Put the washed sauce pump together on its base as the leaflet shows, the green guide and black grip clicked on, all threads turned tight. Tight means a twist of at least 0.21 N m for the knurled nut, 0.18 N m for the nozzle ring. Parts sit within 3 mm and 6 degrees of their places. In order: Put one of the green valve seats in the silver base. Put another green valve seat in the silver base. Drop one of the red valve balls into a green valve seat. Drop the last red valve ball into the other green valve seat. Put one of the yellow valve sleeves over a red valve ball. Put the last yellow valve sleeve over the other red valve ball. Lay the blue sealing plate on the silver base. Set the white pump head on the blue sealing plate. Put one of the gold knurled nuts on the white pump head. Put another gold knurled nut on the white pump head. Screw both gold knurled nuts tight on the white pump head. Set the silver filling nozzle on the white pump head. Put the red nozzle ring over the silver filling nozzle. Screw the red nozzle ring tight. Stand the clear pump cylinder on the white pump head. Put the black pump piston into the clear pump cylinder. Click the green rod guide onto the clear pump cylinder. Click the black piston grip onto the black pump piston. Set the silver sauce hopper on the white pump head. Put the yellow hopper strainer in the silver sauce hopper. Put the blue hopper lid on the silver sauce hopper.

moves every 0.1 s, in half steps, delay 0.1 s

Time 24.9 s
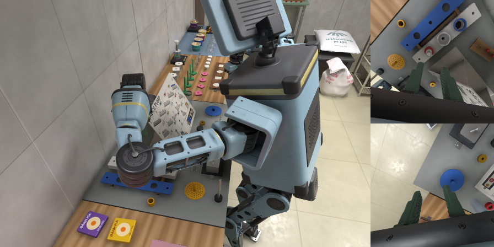C540 R567675543500600500412500452039e638629573 L456661428500600500461500592032e466623353

R575446547500516498500
R569450544500516498500
R556460537500512500500
R533476520500506500500
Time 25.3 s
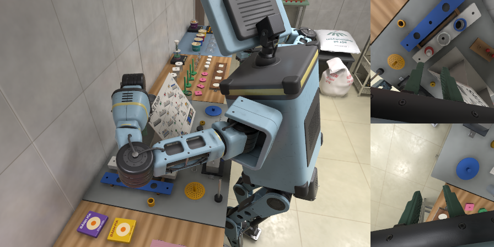C540 R580665552500600500408500462039e653625565 L456661428500600500461500592032e466623353

hold
R500500502
hold
hold
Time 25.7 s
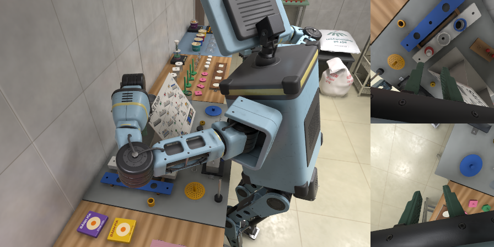C540 R583663553500600500407500463039e658623562 L456661428500600500461500592032e466623353

B508495500
B521487500
B533479500
B541473500
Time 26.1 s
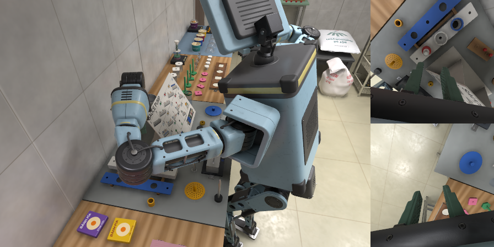C540 R579662560500600500407500463039e654623570 L452661435500600500461500592032e462623361

B543472500
L500500500500498500500 B538476500
B528483500
B513492500
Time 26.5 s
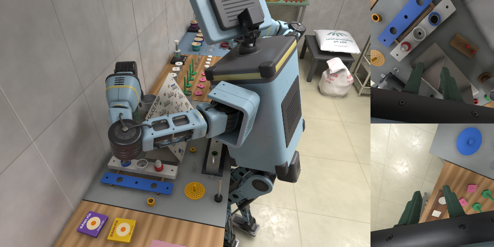C540 R571663579500600500407500463039e647623584 L444661453500600500460500592032e456623375

hold
hold
hold
hold
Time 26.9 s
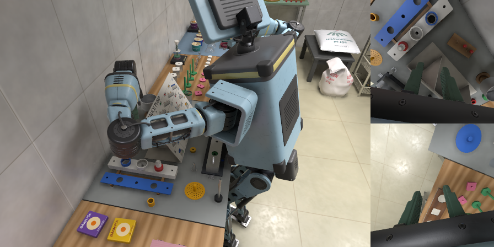C540 R571663579500600500407500463039e646623588 L444661453500600500460500592032e454623379

hold
hold
hold
hold
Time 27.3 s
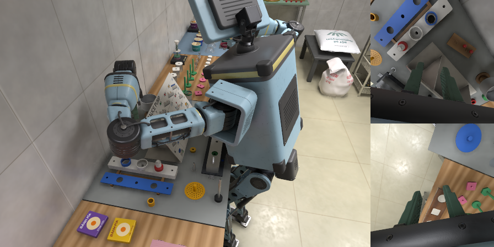C540 R571663579500600500407500463039e646623588 L443661454500600500460500592032e454623379

Le502490498
Le504476496
Le506468494
L502500500e506468496
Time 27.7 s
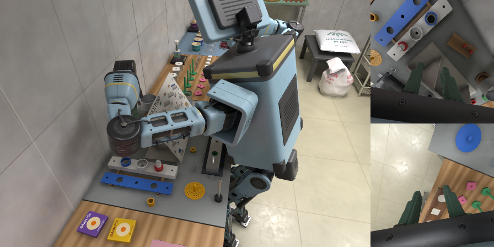C540 R571663580500600500407500463039e646624588 L443661454500600500460500592032e455619378

Le506470498
Le506468500
Le508464498
L500500502e508464498
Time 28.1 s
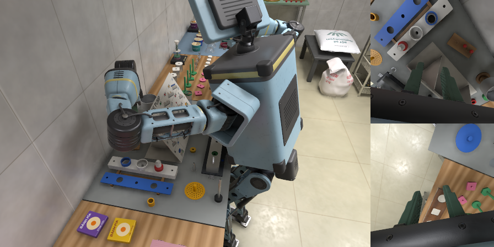C540 R571663579500600500407500463039e646623588 L443661454500600500460500592032e456614378

Le506470500
hold
hold
hold
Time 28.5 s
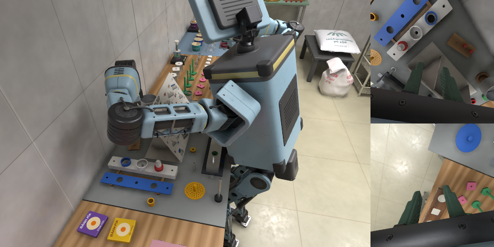C540 R571663579500600500407500463039e646623588 L443661454500600500460500592032e457608378

L491524521500496500500
L481550541500492500500e481504541
L474570558500490500500e474510560
L472578566500488500500e472514568
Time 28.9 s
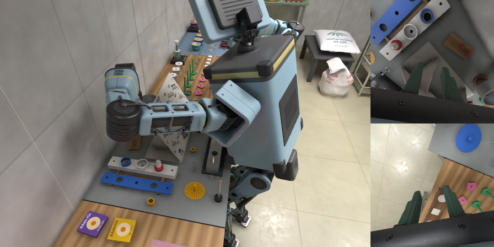C540 R571663579500600500407500463039e646623588 L441668459500600500456500590032e455609382

L470582568500488500500e473522574
L470582568502488500500e477528574
L470580568502488502500
L470584568500486500500
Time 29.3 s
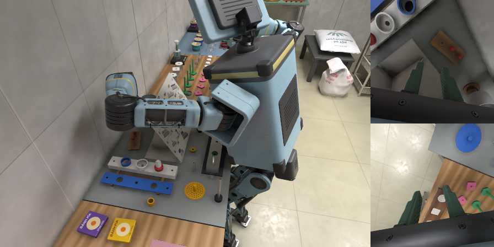C540 R571663579500600500407500463039e646623588 L434688476500600500448500585032e448615402

L470584570500486500500
L470582570502488502500
L470580568502488502500e499544582
L472576562500488500500
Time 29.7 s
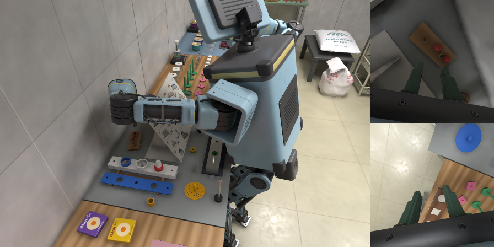C540 R570663579500600500407500463039e646623588 L427706491500600500440500580032e446625420

L477562552500490500500
L482546539500492502500
L489524523502496502500
hold
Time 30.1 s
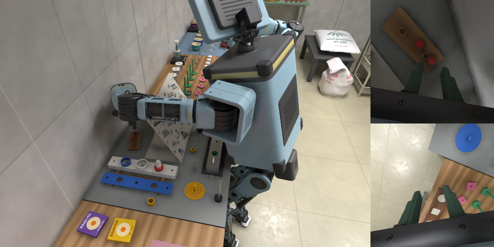C540 R570663580500600500407500463039e646623588 L424716499500600499436501577032e448632430

hold
L500500498
hold
hold
L502522494
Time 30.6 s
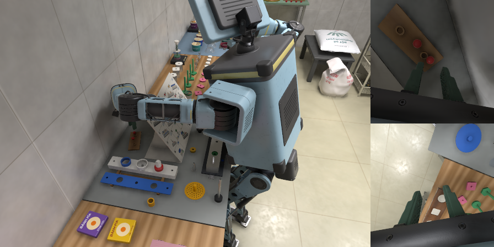C540 R571663579500600500407500463039e646623588 L424716499500600500436500577032e448633431

L501544490
L501552492498500500500
L500538498
L502522500
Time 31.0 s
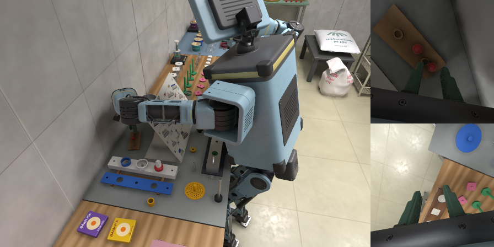C540 R570663579500600500407500463039e646623588 L424723498500600500436500576032e448637431

hold
hold
L500500500500500500482
hold
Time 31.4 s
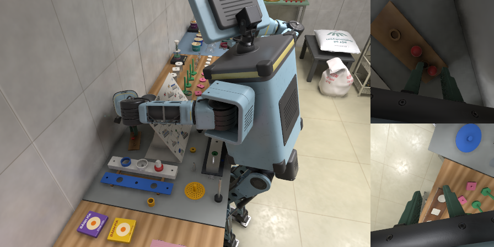C540 R571663579500600500407500463039e646623588 L424726498500600500436500577032e449639432

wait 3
L500500500500500500497
hold
hold
L500466500e496474494
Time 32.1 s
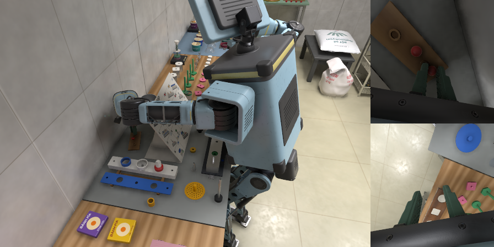C540 R571663579500600500407500463039e646623588 L424726498500600500436500577017e449639432

L500430500e493452486
L498402500e493442480
L500396500e495444480
L500388500e497440482
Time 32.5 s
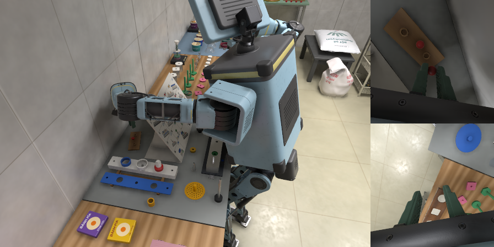C540 R571663579500600500407500463039e646623588 L424708498500600500436500576017e447628428

L500386500e501442484
L500388500e503444488
L502388500e505446490
L504390500500500498500e507448492
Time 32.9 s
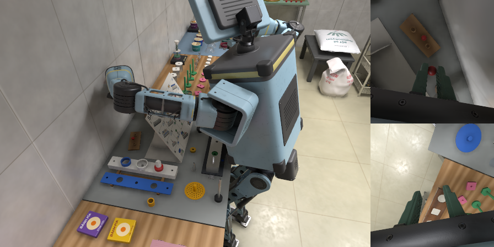C540 R571663579500600500407500463039e646623588 L424686498499600500435500576017e448618426

L508388500e509448491
L524394497e511448487
L546404493e511450483
L571424488e510456471
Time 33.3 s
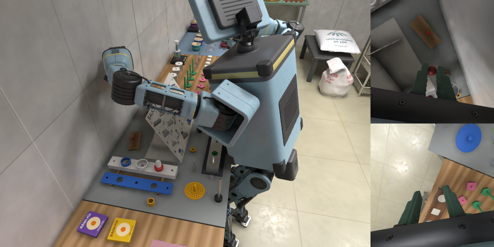C540 R570663580500600500407500463039e646623588 L428663497500600500435500576017e449607423

L591450482e508466469
L603472482e508472465
L609490481500500500500e506478474
L611500483e505484482
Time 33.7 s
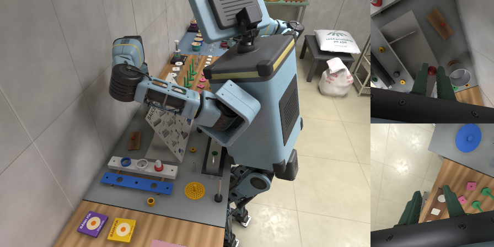C540 R571663579500600500407500463039e646623588 L447653493500600500435500576017e452599417

L611500483e509482487
L611500481e510478497
L613504481e508480501
L611502483e511478515
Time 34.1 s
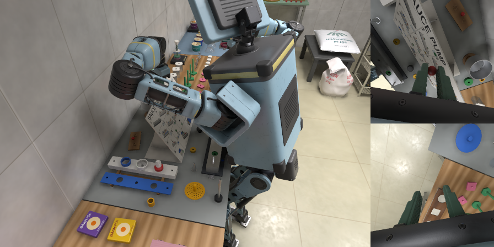C540 R571663579500600500407500463039e646624588 L471653489499600500435500576017e453594414

L611506483e511476519
L605524483e510484531
L597544484e509490542
L577568489
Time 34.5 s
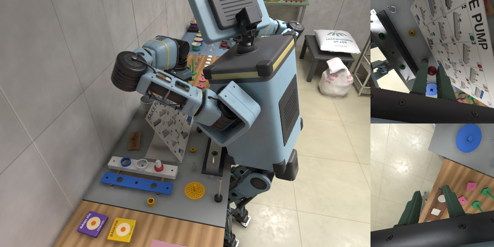C540 R571663579500600500407500463039e646623588 L497658485499600500435500576017e456589421

L556590493
L530606496500498498500
L512610497e487550543
L504612500e489556543
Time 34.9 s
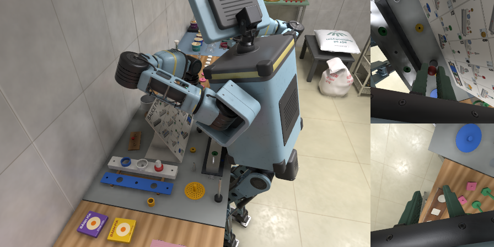C540 R571663580500600500407500463039e646623588 L504677484500600500435500576017e455594429

L502608500e488562539
L500598500e492562535
L498584500e494554526
L498548502
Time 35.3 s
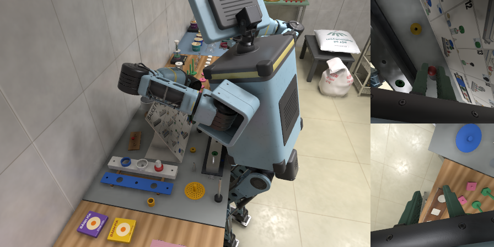C540 R570663580500600500407500463039e646623588 L505701484500600500435500576017e452610439

hold
hold
hold
B499500500
B494496500
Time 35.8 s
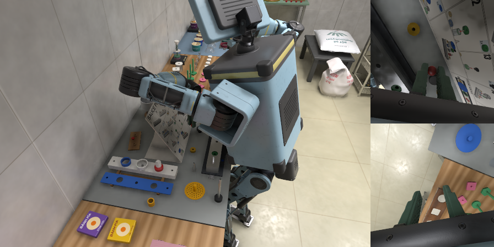C540 R571663579500600500407500463039e646623588 L505703484500600500435500576017e452611440

B484488500
B473479500
B464473500
L508498500 B459470499
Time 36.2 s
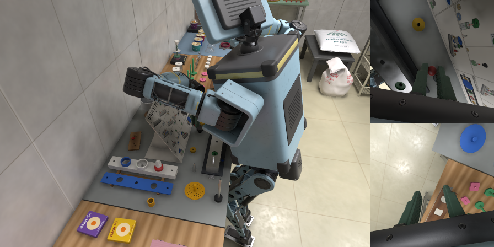C540 R580663580500600500407500463039e658623589 L514703485501600500435500576017e465611441

B459470499
B463472500
B471478500
B481486500
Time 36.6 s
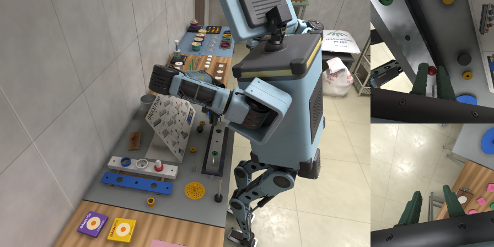C540 R600663582500600500407500463039e675623590 L534703486500600500435500576017e481611442

hold
hold
hold
hold
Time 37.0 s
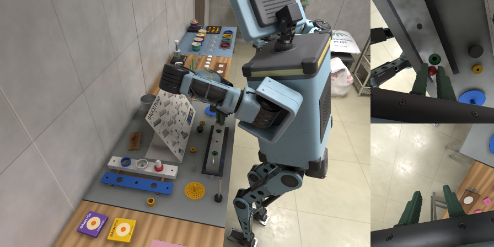C540 R606663582500600500407500463039e681623590 L540703486500600500435500576017e487611443

hold
hold
L500500500
hold
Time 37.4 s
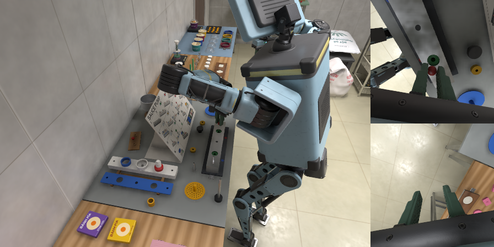C540 R606663582500600500407500463039e681623590 L540703486500600500435500576017e487611443

hold
hold
L502520504
L502540506500502500500
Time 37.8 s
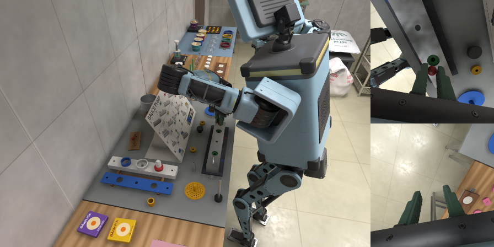C540 R606663582500600500407500463039e681623590 L540703486500600500435500576017e487611443

L502540506
L502530504
L502516502
hold
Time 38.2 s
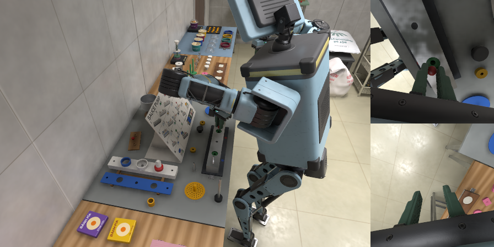C540 R605663582500600500407500463039e681623590 L540710487500600500436500577017e487617446

hold
L500514502
L498528504
L498530504
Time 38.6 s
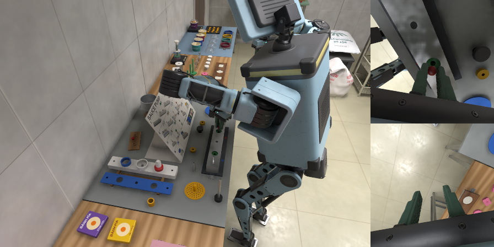C540 R606663582500600500407500463039e681623590 L540713488500600500436500576017e487620447

L500522500
L500512500
hold
hold
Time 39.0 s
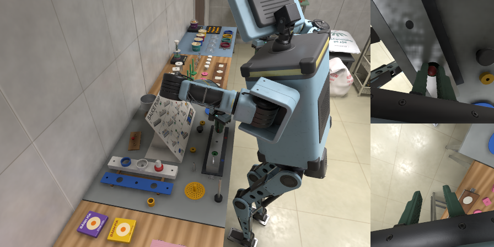C540 R605663582500600500407500463039e681623590 L540717488500600500436500576017e487622448

L500502500500500500511
hold
hold
hold
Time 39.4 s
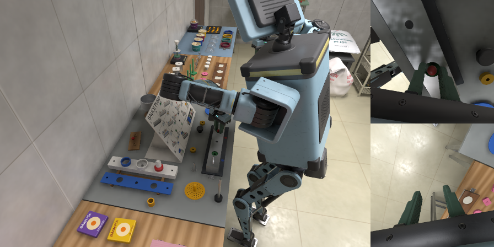C540 R606663582500600500407500463039e681623590 L540717488500600500436500576028e487622448

L500500500
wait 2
L500478500
L500456500500500500504e502462494
L500446500
L502448500
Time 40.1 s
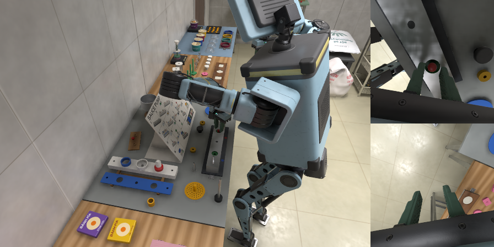C540 R605663582500600500407500463039e681623590 L540712488500600500436500576031e487618447

L500466500
hold
hold
hold
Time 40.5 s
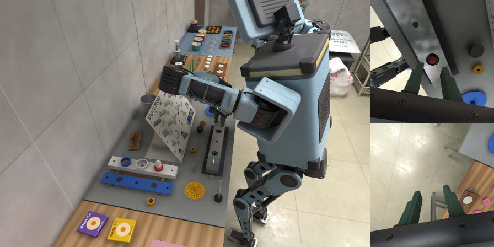C540 R605663582500600500407500463039e681623590 L540705488500600500435500576032e487613445

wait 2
B501502500
B505507500
B511513500
B517520500
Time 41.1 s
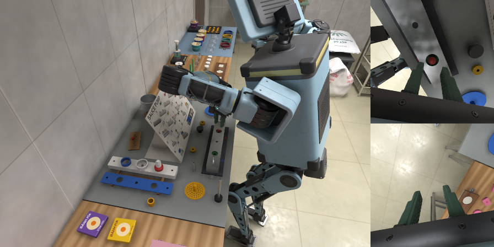C540 R605663582500600500407500463039e679623590 L539705488500600500435500576032e486613444

B521526500
B524531500
B526533500
B527534500
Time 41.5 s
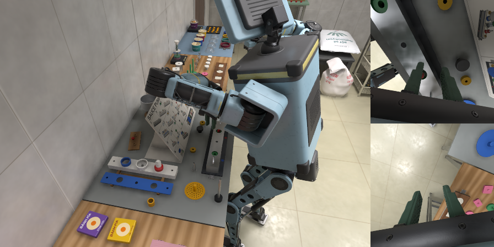C540 R589663577500600500407500463039e662623584 L524705482500600500435500576032e469613439

B526533500
B524531500
B521527500
B517522500
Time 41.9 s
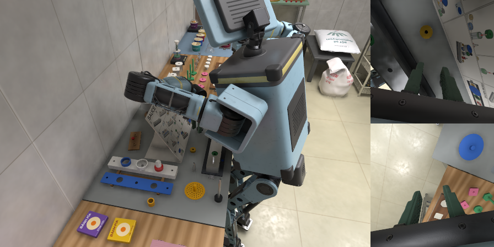C540 R574663571500600500407500463039e650623579 L509705477500600500435500576032e456613434

B512515500
B506508500
hold
hold
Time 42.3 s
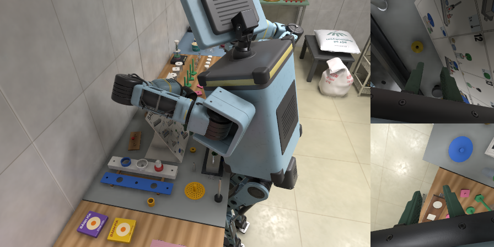C540 R565663568500600500407500463039e641623576 L500706474500600500435500576032e448613431

hold
hold
hold
hold
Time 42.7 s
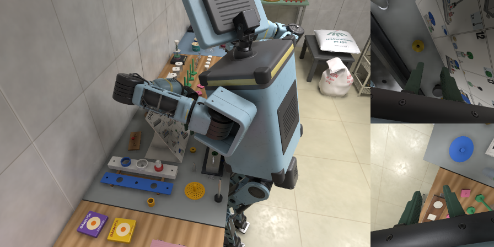C540 R566663568500600500407500463039e641623576 L501705474500600500435500576032e448613431

hold
L500466500
L500430500
L500404500
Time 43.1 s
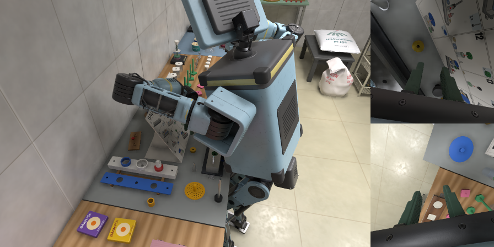C540 R566663568500600500407500463039e641623576 L501700474500600500435500576032e448609429

L500396498e508432461
L500390500e511430459
L494390500e511440457
Re500500500 L478392503e509452449
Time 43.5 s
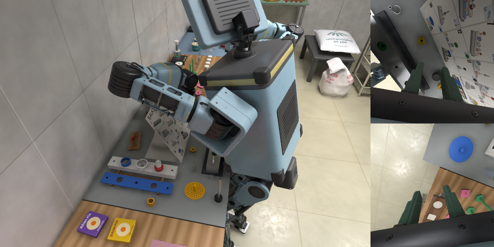C540 R566663568500600500407500463039e641623576 L501681474500600500435500576032e450598423

L458402505e507466445
L433424510e499484444
L413446513e493502452
L397468516e490514463
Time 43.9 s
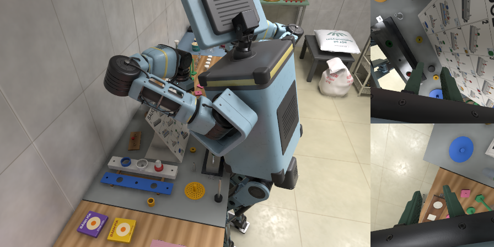C540 R566663568500600500407500463039e641624576 L492660475500600500435500576032e451590411

L391488517e488520473
L387500517e487526479
L387498517e489524491
L389502517e490522497
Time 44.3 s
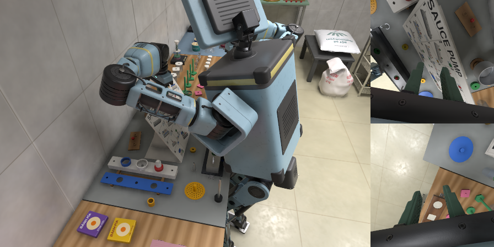C540 R566663568500600500407500463039e641624576 L469656479501600500435500576032e449594404

L389502517e492518504
L391506517e493522512
L391512517e493522518
L397528518e494524524
